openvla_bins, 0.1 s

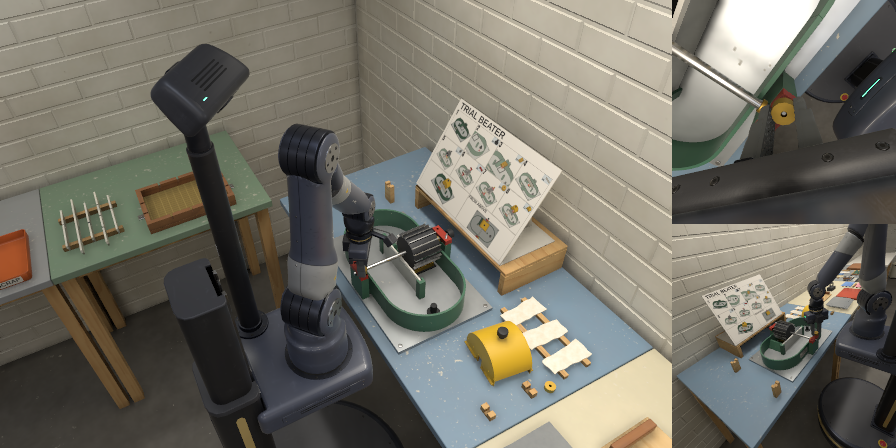R 71 120 1483, 8 74 67, -16 67 -72, 23. Base. Camera 1212, -7 -74 -67

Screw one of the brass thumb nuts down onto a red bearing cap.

128 128 128 128 128 128 88 128 128 128
